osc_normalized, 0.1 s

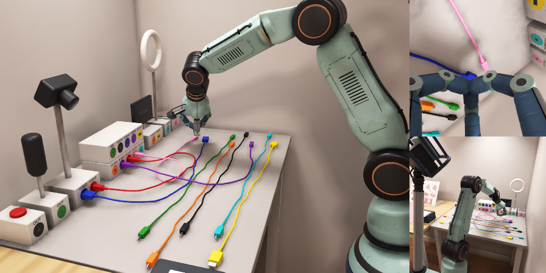R 541 -211 66, 21 -48 -85, 36 -78 52, 7, tips 0 -18 127, 5 -6 129, -5 -6 129. Base. Camera 149 843 446, 30 -89 -35, -95 -32 -2

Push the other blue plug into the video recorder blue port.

[-0.027, -0.072, -0.022, -0.008, -0.004, -0.083, 0.99, 0.000, 0.026, -0.001, 0.000, 0.000, 0.000, -0.006, 0.001, 0.001, 0.000, 0.000, 0.000]
